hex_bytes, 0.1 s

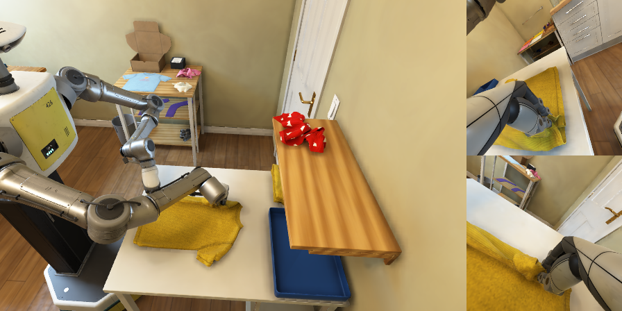R -38 880 690, 0 100 -1, 23 1 97, 0, tips 18 48 131, 22 63 136, 5 59 134, -11 56 132. L -330 883 714, 1 100 0, -39 0 92, 0, tips 18 -46 134, 26 -56 136, 5 -55 135, -11 -52 132. Base. Camera 1697, 2 65 76, 100 -4 0

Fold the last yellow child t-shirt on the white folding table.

7F67FE81A800800800FFF8008008008008008008008008008008008007FD7F8810800800800FFF800800800800800800800800800800800800800800800
